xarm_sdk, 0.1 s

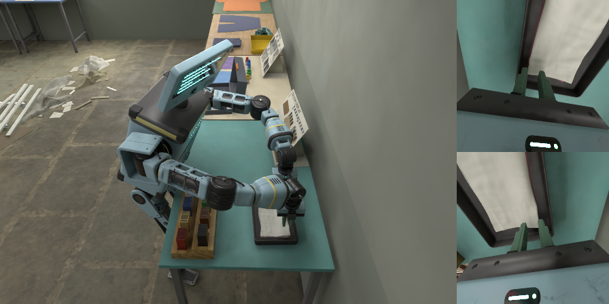R 614 -165 873, -1 -2 -100, 96 27 -2, 22. L 561 34 871, 1 0 -100, -96 -29 -1, 22. Base. Camera 623 -1027 1975, -23 73 -64, 96 28 -2
right.set_servo_cartesian([614.0, -165.4, 872.6, -178.9, 0.8, 105.8])
right.set_gripper_position(172)
left.set_servo_cartesian([561.3, 33.7, 871.0, -179.5, -0.2, -73.3])
left.set_gripper_position(166)
base.move(0.0, 0.0, 0.0)

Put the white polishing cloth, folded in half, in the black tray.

right.set_servo_cartesian([614.1, -165.4, 886.6, -178.9, 0.8, 105.8])
left.set_servo_cartesian([560.9, 32.8, 885.0, -179.5, -0.2, -73.3])
base.move(-0.1, 0.1, 0.0)
